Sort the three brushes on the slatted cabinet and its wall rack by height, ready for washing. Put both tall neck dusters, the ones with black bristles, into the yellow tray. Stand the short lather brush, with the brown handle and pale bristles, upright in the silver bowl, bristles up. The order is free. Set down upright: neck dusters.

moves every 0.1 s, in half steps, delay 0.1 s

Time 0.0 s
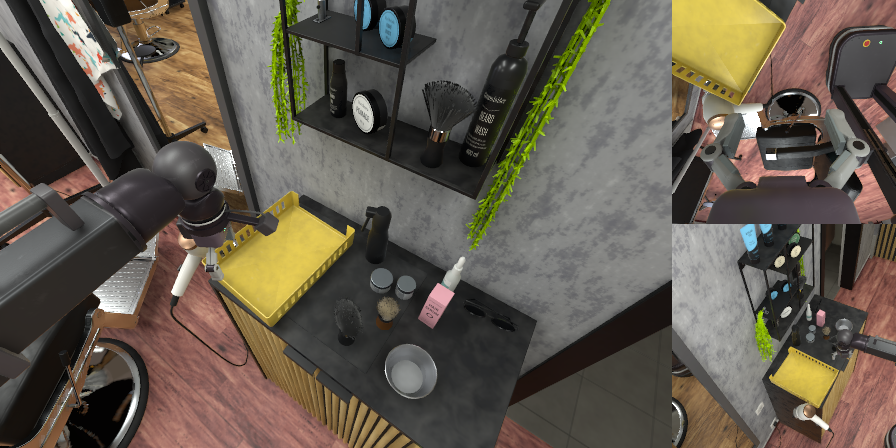C551 R454621329500600500496500400070e440572309

hold
R500494500
R500482500e500482500
R500468500e500468500
R500464500e500466500
R500476500e500476500
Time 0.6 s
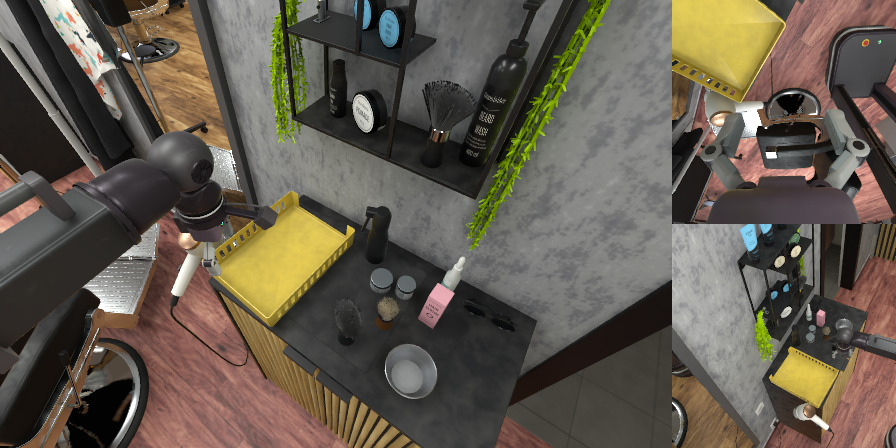C551 R454616329500600500496500400070e440569309

R500492500
hold
hold
hold
R510498501501496496482
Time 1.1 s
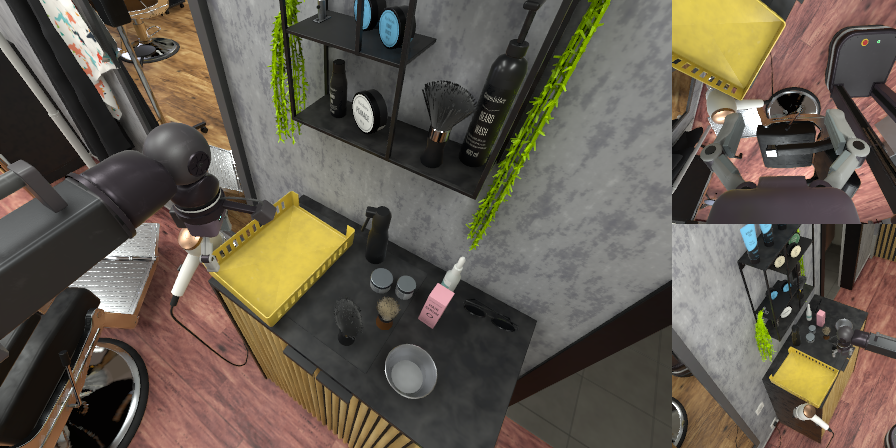C551 R454614329500600500496500400070e440566309

R520498505500492492500
R533498506499486483500
R544498508501480479500
R551496510502478474500
R554492512503476473500
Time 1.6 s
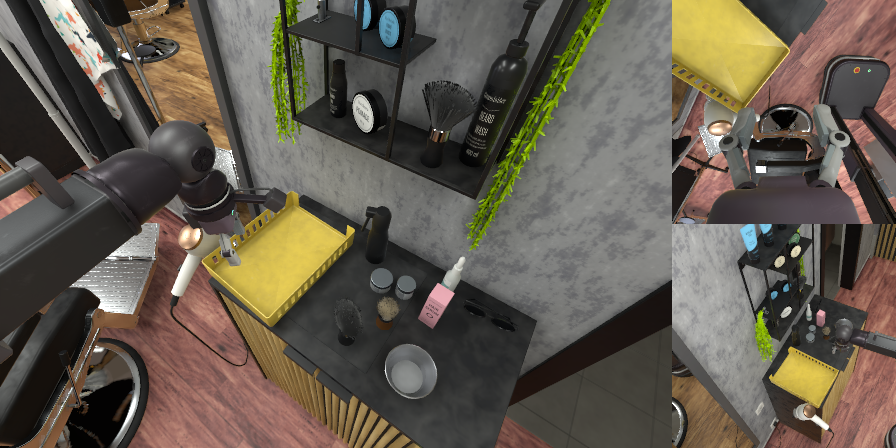C551 R462614331513599501508500400052e442565310

R554490512503476473500
R556486511506476473500
R556486511508476474500
R556484511508476474500
R556480511509476473500
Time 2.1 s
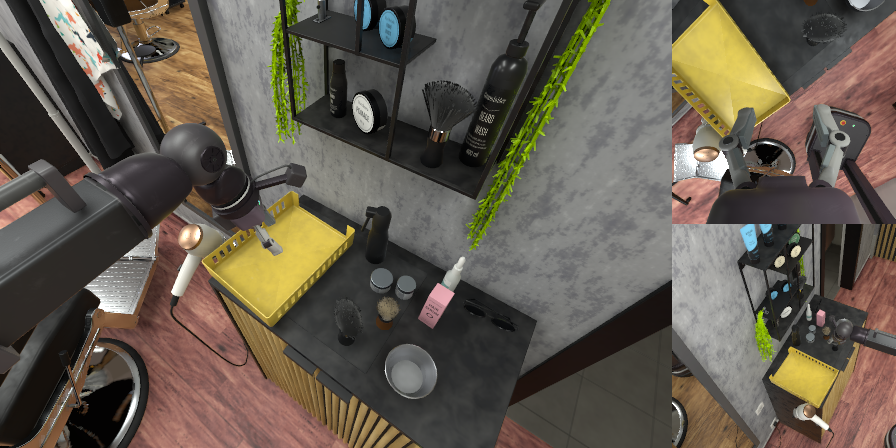C551 R477611334535593512531500405052e445565309

R554478512510476474500
R554476512512476476500
R556474511513476477500
R554472509515476475500
R553470511515476475500
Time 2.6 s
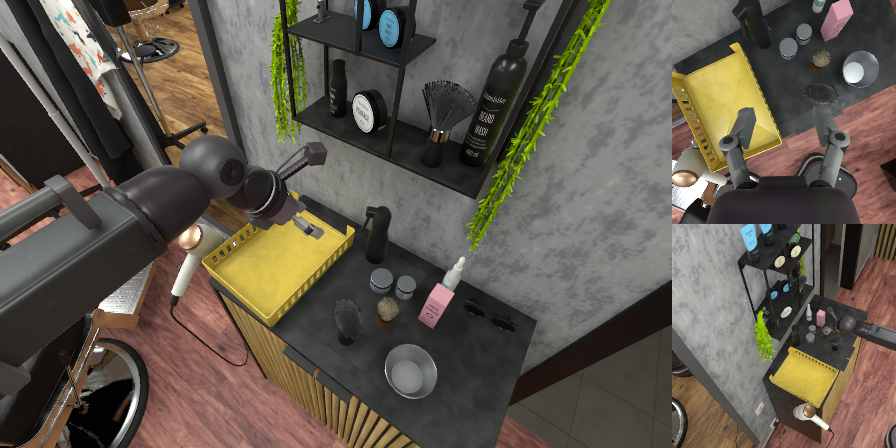C551 R492605338551580531552500414052e451565304

R554468512516476477500
R554468512518478478500
R556466511519478480500
R554466509518476481500
R548468510516478482500
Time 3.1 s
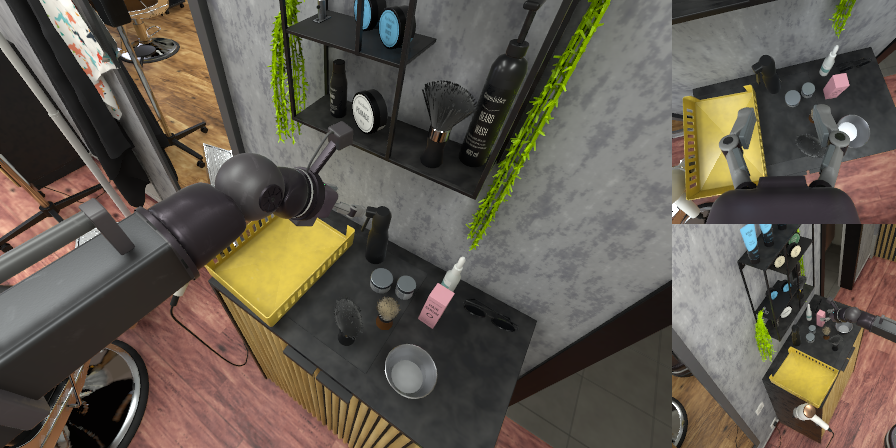C551 R508595341556561556571500430052e464565296

R543470510516482485500
R529476508512486490500
R519484504508492494500
R509492503504496496500
hold
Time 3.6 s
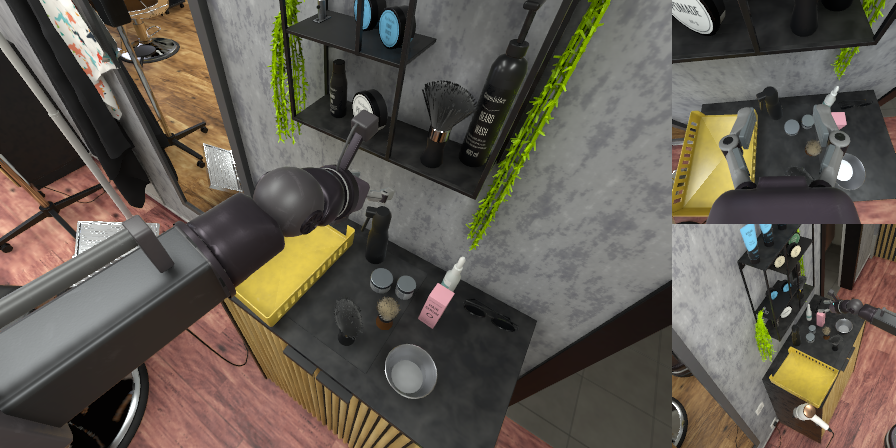C551 R516590343554550568578500438052e471565293

R500500500500500500500
hold
R501500499
R507496501501502499500
R516490507506504497500
R530484515508508494500
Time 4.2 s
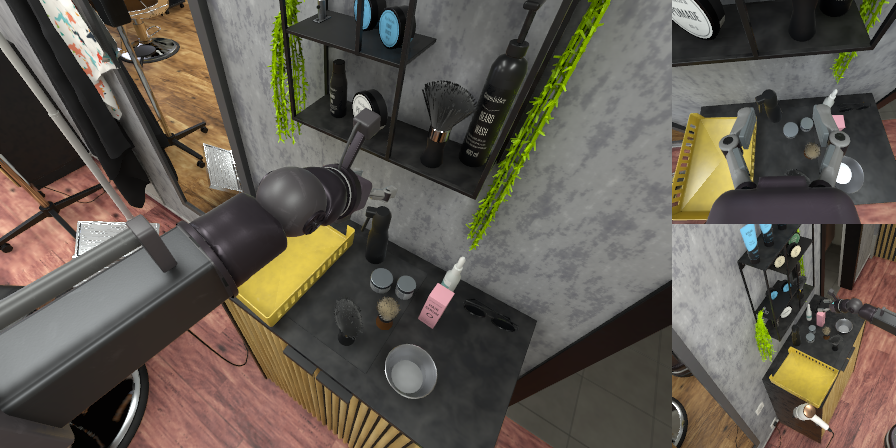C551 R517589343555549568578500437052e472565293

R540480521511510491500
R549480529510510490500
R554482536508508491500
R546488535505506494500
R536494531
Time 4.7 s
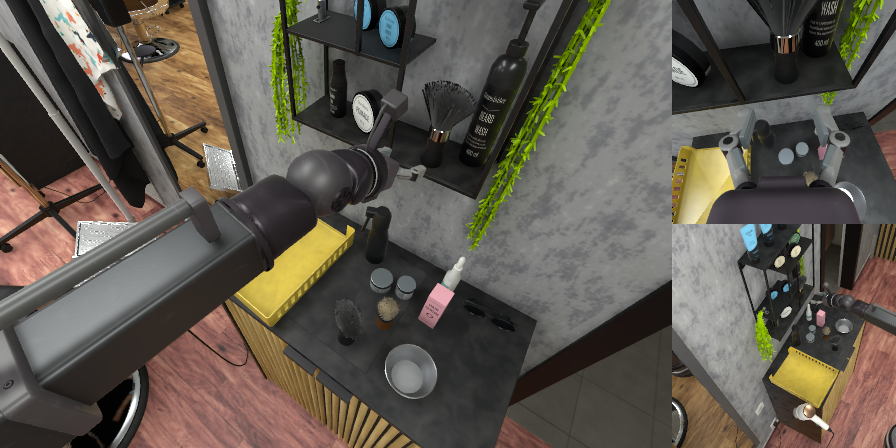C551 R530584351564539567572500431052e481565302

R523496522501502499500
R515498514
R506498505
hold
R500500500
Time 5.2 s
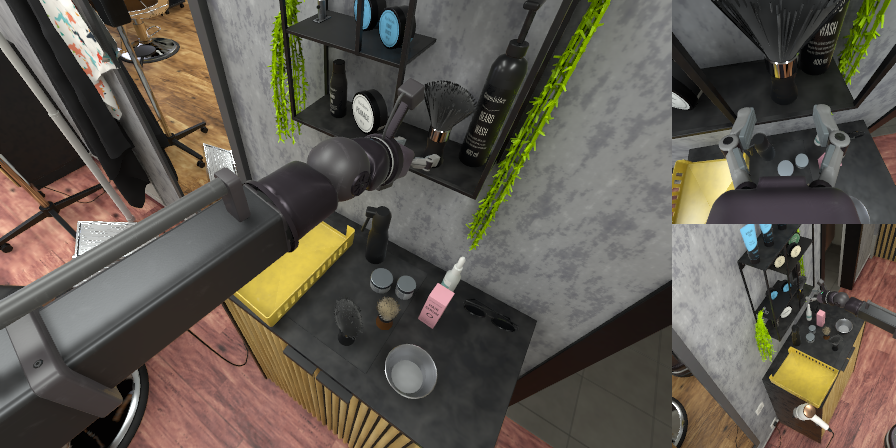C551 R534584355565538566572500430052e484565305

hold
R501500501
R507500507
R513500515
R522500523
R529500530
R531500532
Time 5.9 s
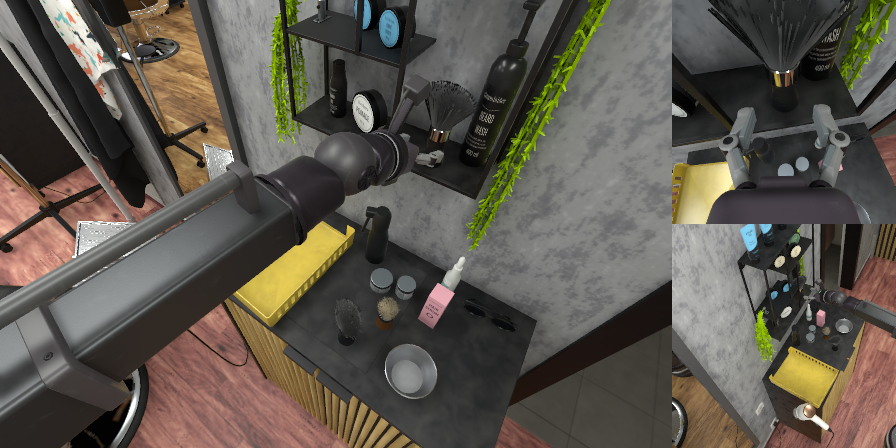C551 R536584358565538566572500430052e487565309

R528500529
R525500526
R523500525
R519500521
R512500514
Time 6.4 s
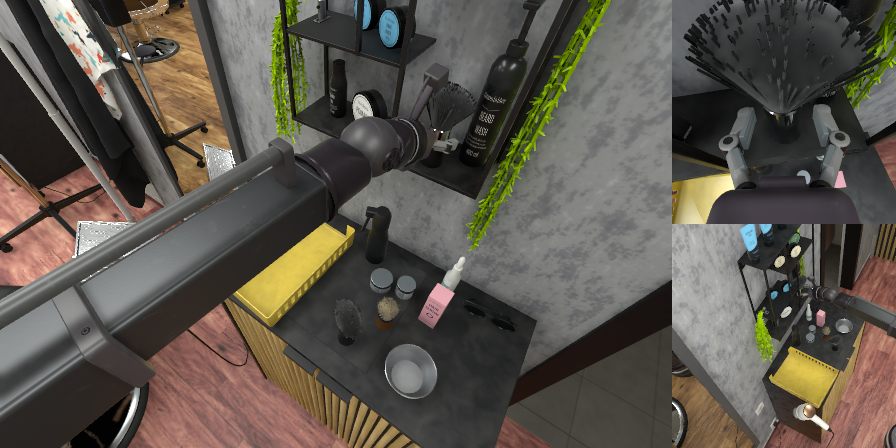C551 R544584366565538566572500430052e495565317

R506498505
hold
R500500500500500500460
R500500500500500500460
R500500500500500500460
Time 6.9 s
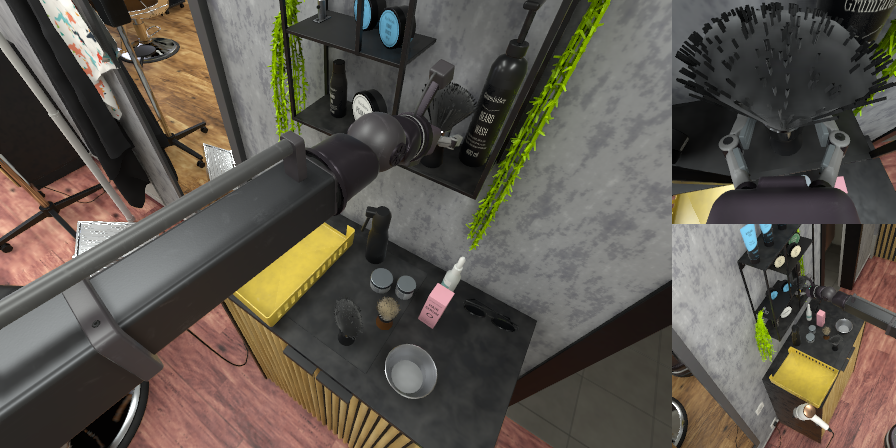C551 R546584367565538566572500430047e496565318

R500500500500500500460
R500500500500500500490
R500500500500500500490
R500500500500500500490
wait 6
R498490496504500496500
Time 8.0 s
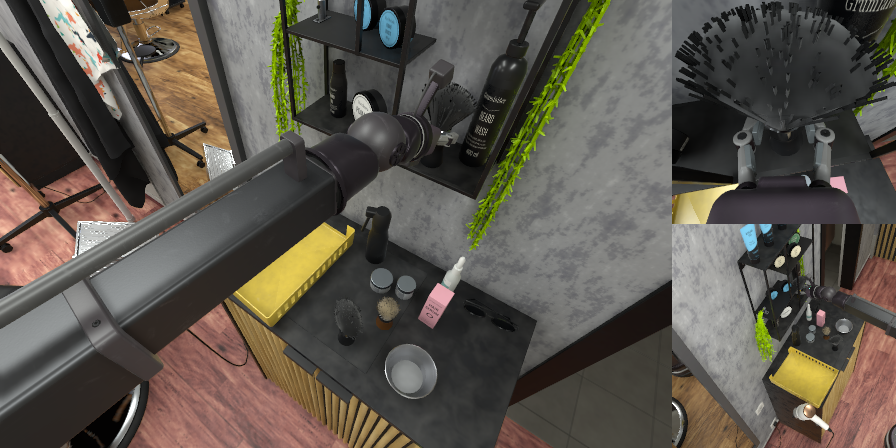C551 R546584367565538566572500430034e496565318

R494480492510500493500
R482478481510500493500
R469484468507500493500
R455490452
R443496441
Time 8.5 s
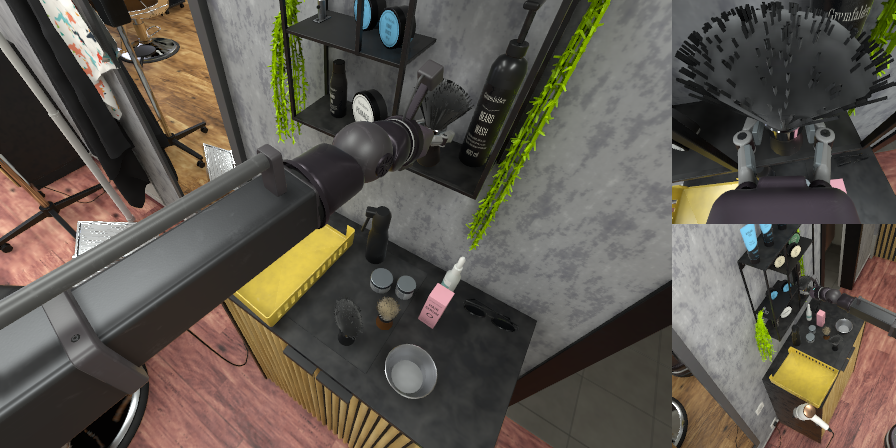C551 R539580361567530568572500430034e488565310

R430500434500498500500
R420500439
R409502456500496500500
R403504478499492501500
R401504503499488501500
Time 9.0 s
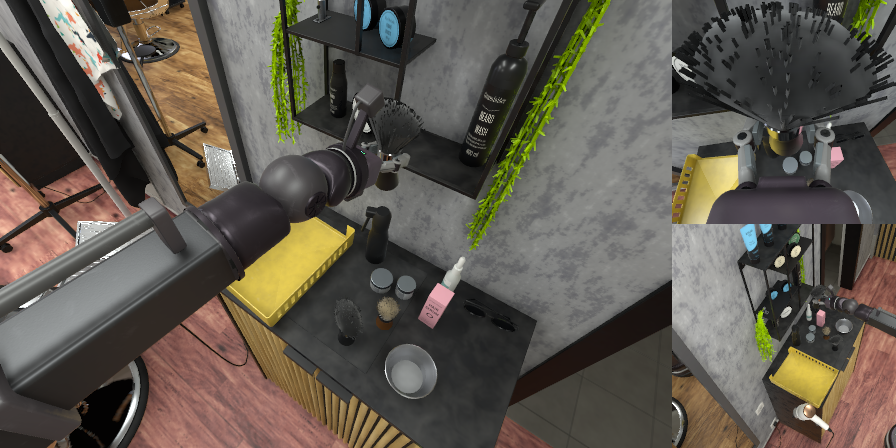C551 R519580348565530570573500432034e472565297

R400504519499488501500
R400506527497486503500
R401506530497486503500
R401504530497486503500
R399504529499486501500
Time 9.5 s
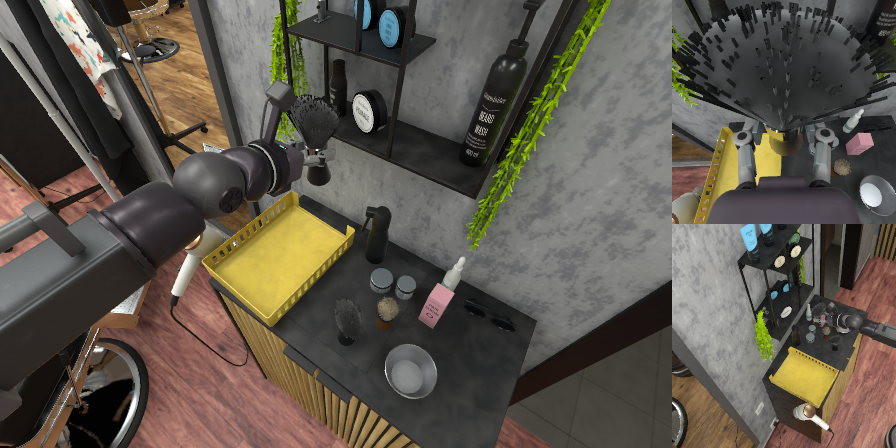C551 R489582354555533577582500442034e447565297

R399504529499486501500
R401506530497486503500
R401506530496486502500
R402504529497486500500
R405504526499486501500
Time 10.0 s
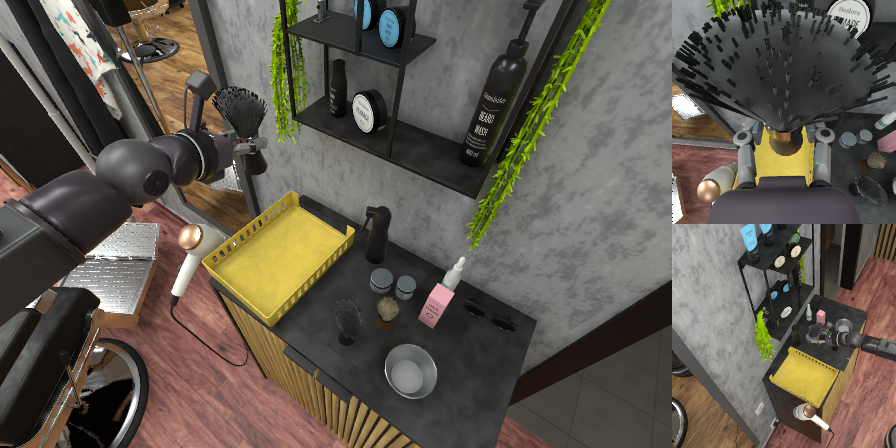C551 R464583362545536582588500452034e431565300

R412504524497488503500
R427504522499490501500
R443502518499492501500
R462502511499494501500
R475502507
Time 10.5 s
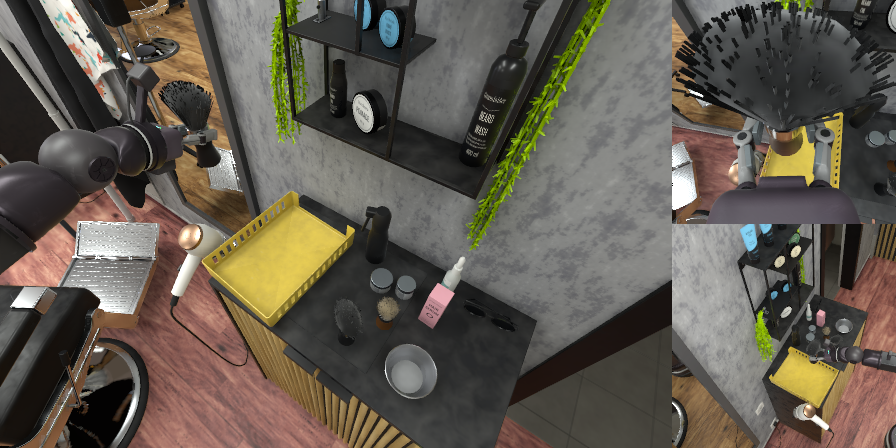C551 R443584368537538585592500460034e415565304

R489500503500498500500
hold
hold
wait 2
R500502500
R500506500
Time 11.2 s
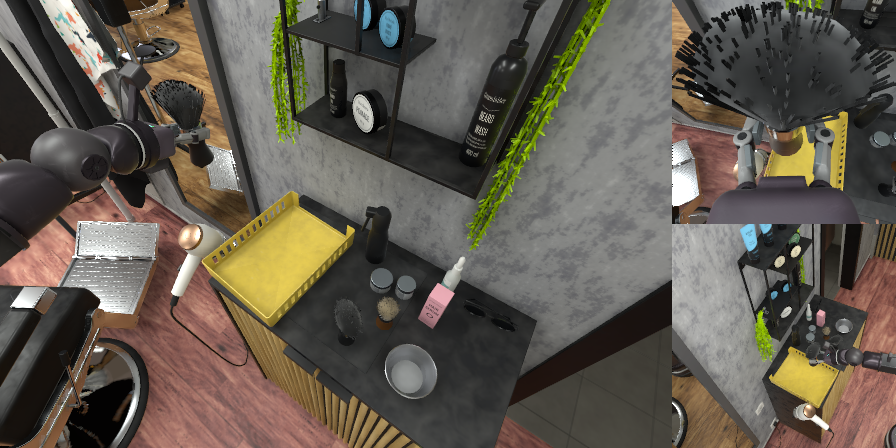C551 R442584368536538585592500461034e414566304

R500514500e500514500
R500520500e500520500
R500528500e500528500
R501534499e501534499
R501542499e501540499
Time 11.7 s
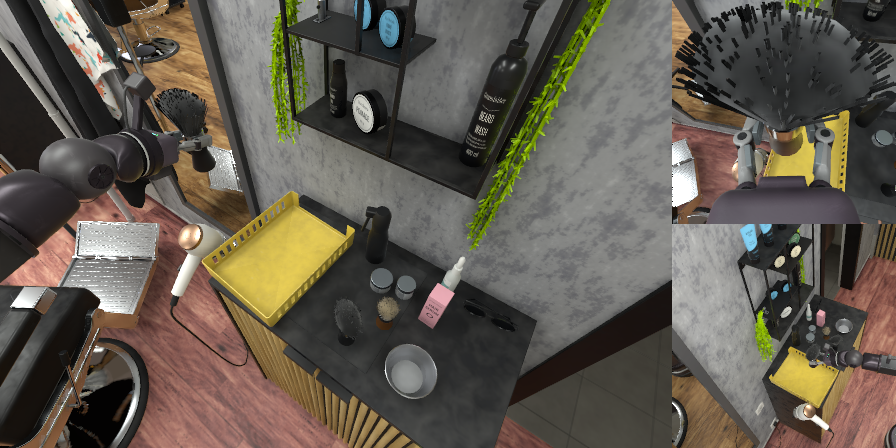C551 R442589368536538585592500461034e414572304

R500546500e500544500
R500552500e500544503
R500556500e501544501
R500554500e501544501
R500552500e501544501
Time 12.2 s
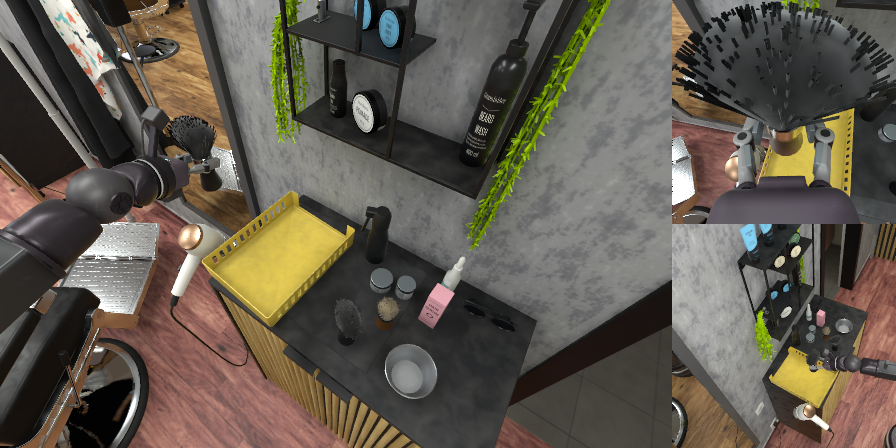C551 R442602368536539585592500461034e414584304

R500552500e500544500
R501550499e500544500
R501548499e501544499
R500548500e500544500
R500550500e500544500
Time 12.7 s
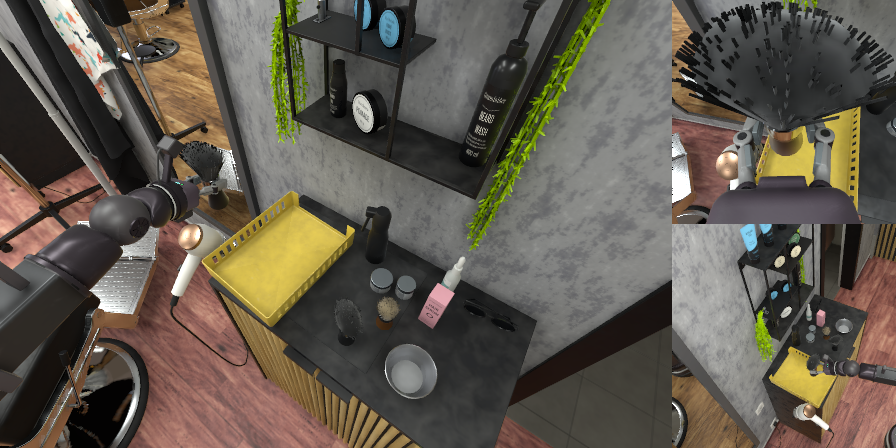C551 R442615368536539585592500461034e414597304

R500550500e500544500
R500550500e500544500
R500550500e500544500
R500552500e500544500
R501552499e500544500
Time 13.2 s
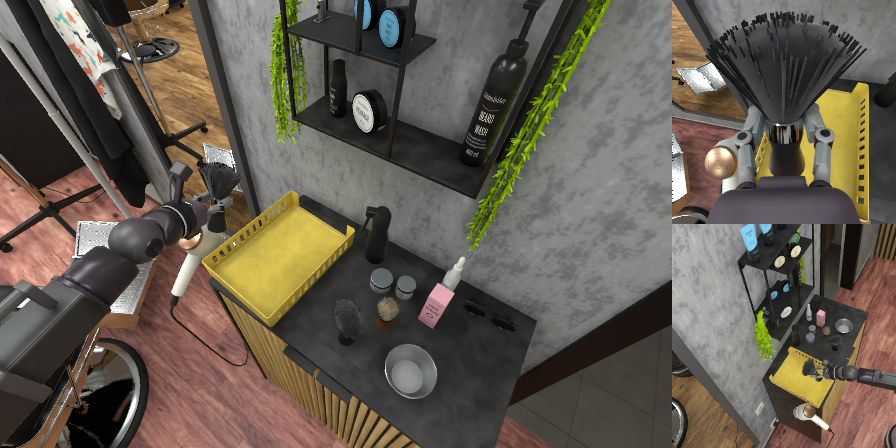C551 R442627368536539585592500461034e414609304

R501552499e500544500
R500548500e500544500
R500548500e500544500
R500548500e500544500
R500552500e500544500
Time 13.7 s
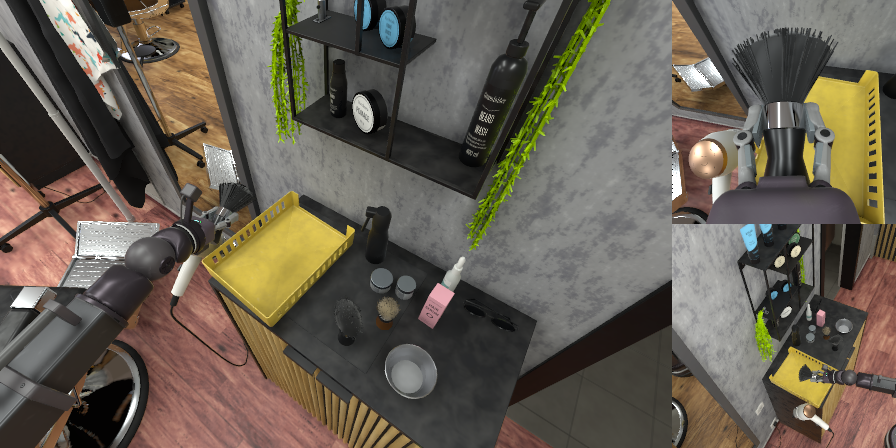C551 R442640368536539585592500461034e414622304

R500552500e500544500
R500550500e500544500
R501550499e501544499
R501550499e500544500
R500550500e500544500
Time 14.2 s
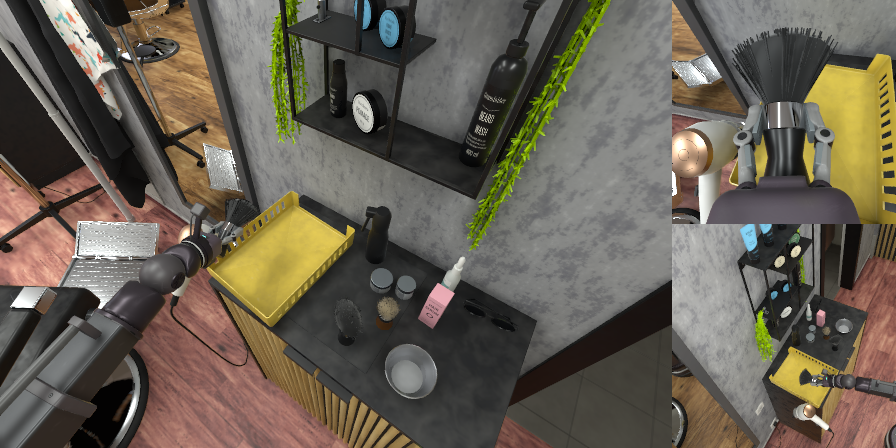C551 R442653368536540585592500461034e414634304

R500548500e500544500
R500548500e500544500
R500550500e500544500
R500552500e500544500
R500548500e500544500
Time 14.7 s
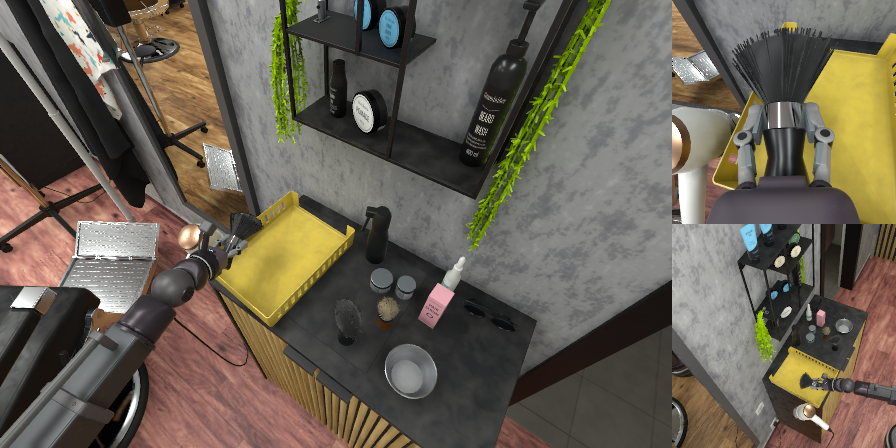C551 R442664368536539585592500461034e414644304

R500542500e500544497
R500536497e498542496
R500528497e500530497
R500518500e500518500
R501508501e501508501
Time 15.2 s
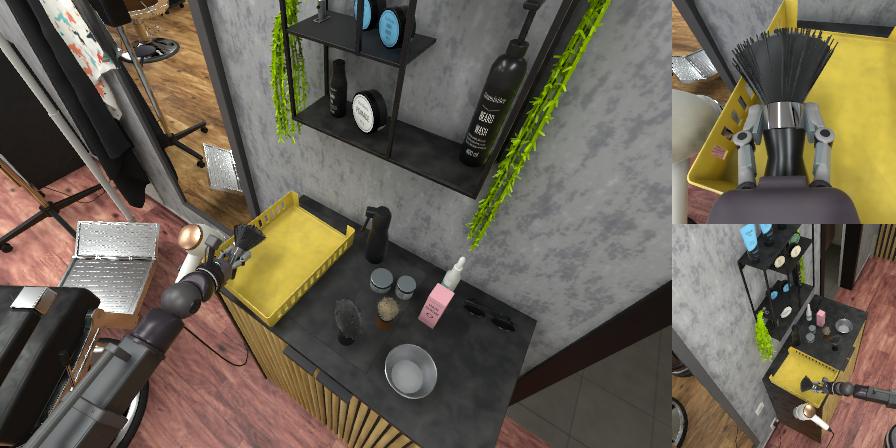C551 R442674368536538585592500461034e414656304

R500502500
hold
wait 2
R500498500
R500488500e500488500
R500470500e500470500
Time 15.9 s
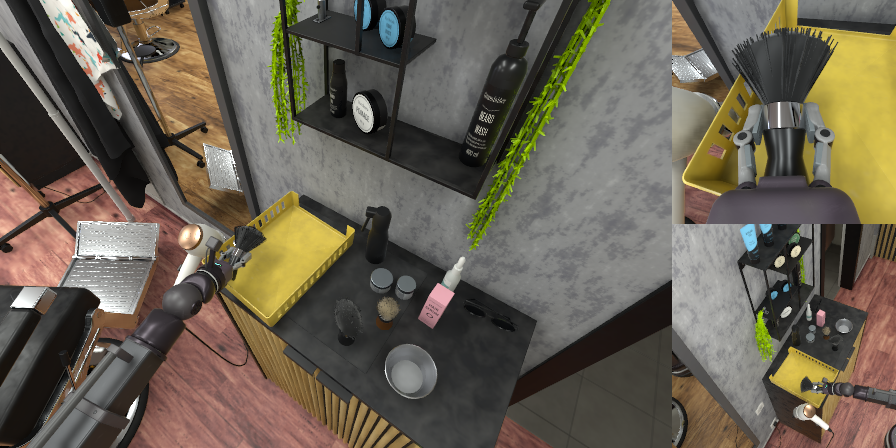C551 R442674368536538585592500461034e414656304

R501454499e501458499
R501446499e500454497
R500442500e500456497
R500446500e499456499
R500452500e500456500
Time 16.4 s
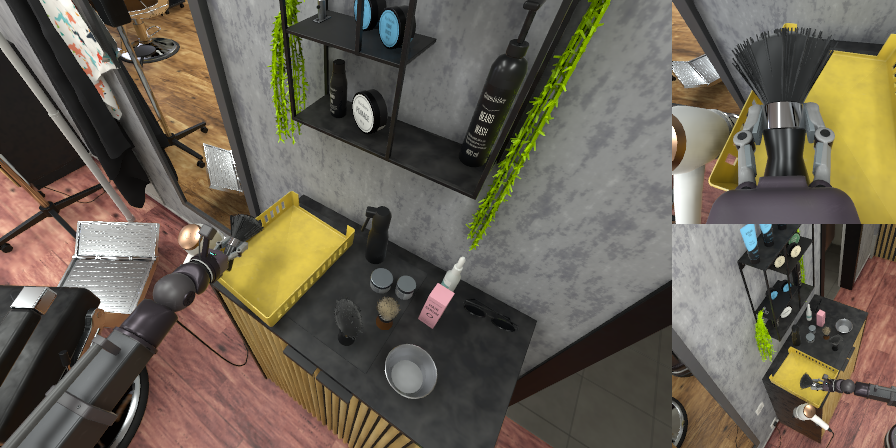C551 R442663368536536586592500461034e414646304

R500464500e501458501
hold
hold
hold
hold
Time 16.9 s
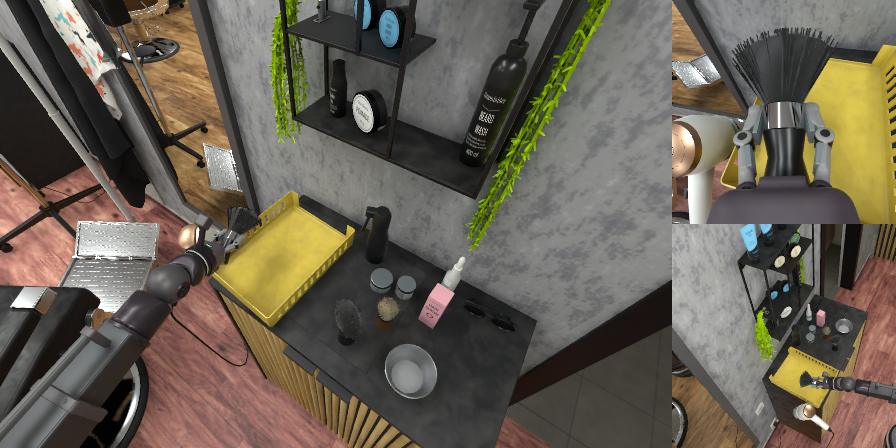C551 R442657368536538585592500461034e414639304

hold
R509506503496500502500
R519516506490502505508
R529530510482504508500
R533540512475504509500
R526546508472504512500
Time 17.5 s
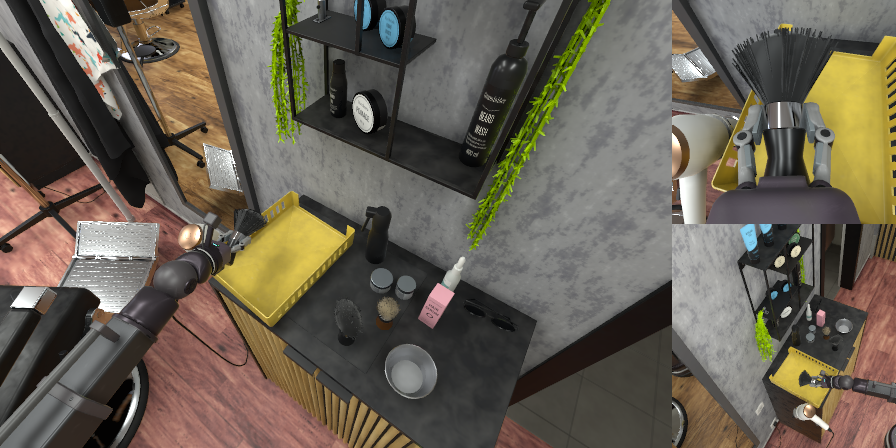C551 R445661369536545582592500460035e417639307

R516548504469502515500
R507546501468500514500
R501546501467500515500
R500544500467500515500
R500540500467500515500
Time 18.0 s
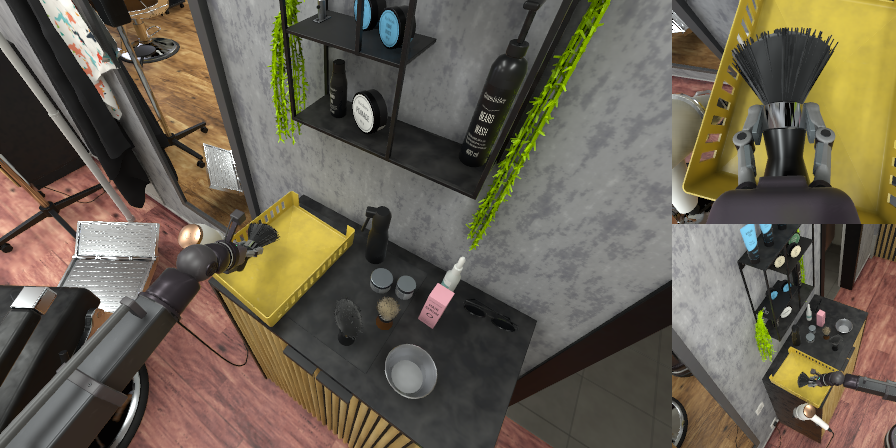C551 R449673371529571565591500459035e424639317

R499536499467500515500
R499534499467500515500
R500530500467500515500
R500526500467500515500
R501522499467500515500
